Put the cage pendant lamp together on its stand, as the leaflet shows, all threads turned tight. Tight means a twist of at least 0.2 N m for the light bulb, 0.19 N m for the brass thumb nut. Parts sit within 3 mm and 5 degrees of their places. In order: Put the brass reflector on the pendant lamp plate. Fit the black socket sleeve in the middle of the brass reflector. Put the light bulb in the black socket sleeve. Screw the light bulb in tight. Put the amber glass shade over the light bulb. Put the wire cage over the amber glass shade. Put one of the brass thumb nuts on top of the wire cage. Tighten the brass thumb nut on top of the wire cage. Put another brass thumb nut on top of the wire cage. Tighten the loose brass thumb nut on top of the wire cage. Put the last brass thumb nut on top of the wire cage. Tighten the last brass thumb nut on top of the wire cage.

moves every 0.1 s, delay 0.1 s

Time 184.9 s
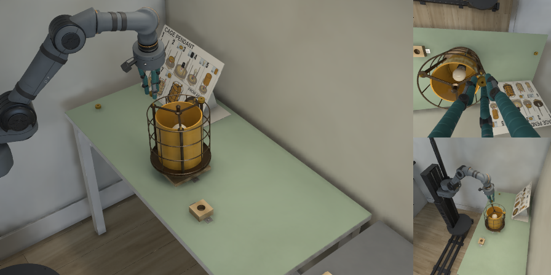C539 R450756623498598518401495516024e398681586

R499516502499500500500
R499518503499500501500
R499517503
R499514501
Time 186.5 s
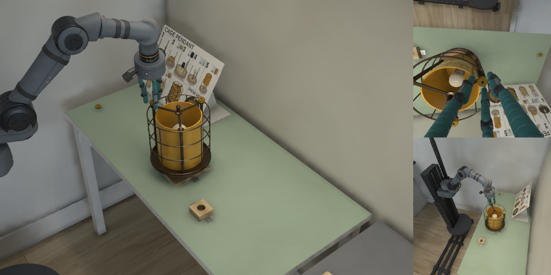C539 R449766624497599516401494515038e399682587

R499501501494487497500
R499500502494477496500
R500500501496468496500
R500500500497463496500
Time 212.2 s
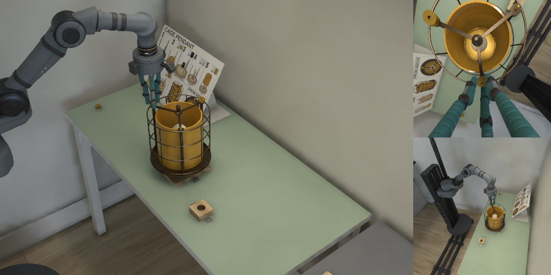C539 R449768624501600500513500401024e394686604

hold
R500500500500500500510
R500500500500500500507
hold
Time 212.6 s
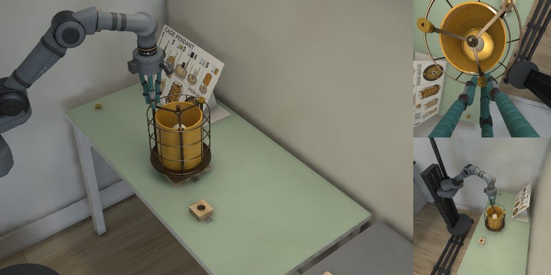C539 R449768624501600500511500401025e394686604

R500500500
R500500500500496500500
R500500500500479500500
R500500500500461500500
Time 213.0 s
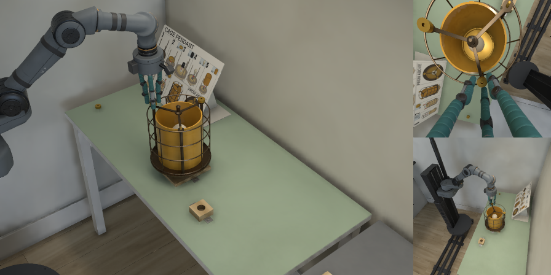C539 R449768624501600500517500402031e394686603

R500500500499452500500
R501500500499450499500
R500500501500450499500
R500500500500451500500
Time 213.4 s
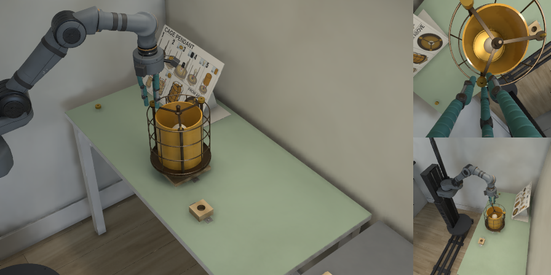C539 R449768624501600500583499444031e395685602

R500500500499451500500
R500500500499451500500
R500500501499450500500
R500500500500450500500
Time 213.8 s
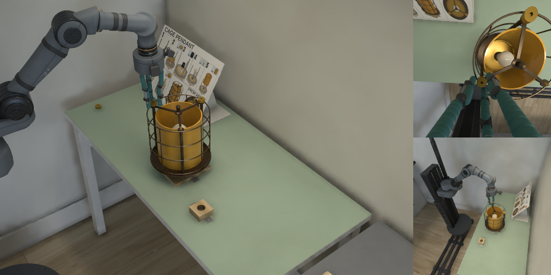C539 R449768624501600500600499506031e396684600

R500500500500450500500
R500500500500451500500
R500500500499451500500
R500500500499454499500
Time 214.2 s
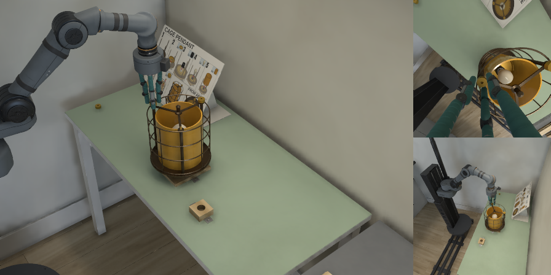C539 R449768624500600500569500572031e397684598

R500500500500471500500
R500500500500490500500
hold
R500500500500500500487
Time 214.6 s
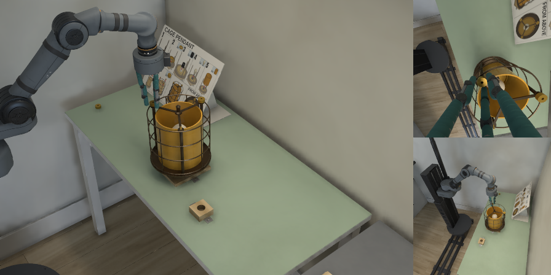C539 R449768624501600500540500592031e397684598

hold
hold
hold
hold
